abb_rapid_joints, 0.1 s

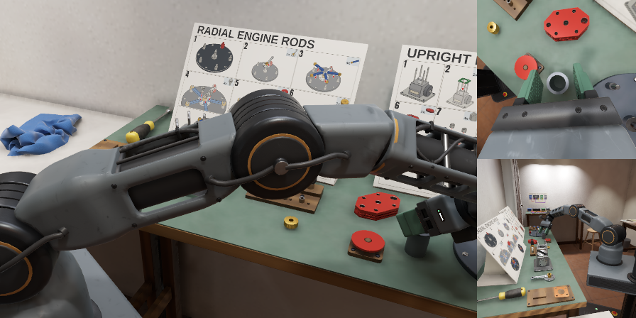R joints 34 63 45 40 91 61, 605 -221 65, 14 69 -71, 98 -20 0, 54. Torso joints 462. Base. Camera -5 -469 488, 57 66 -48, 76 -65 2
MoveAbsJ [34.0,63.4,45.5,40.4,91.2,61.2], vmax, fine, tool0;
g_MoveTo 54.0;
Set_torso [461.5];
Set_base [0.0,0.0,0.0];

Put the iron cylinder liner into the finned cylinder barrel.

MoveAbsJ [34.1,63.7,45.2,40.8,91.5,61.1], vmax, fine, tool0;
g_MoveTo 49.0;
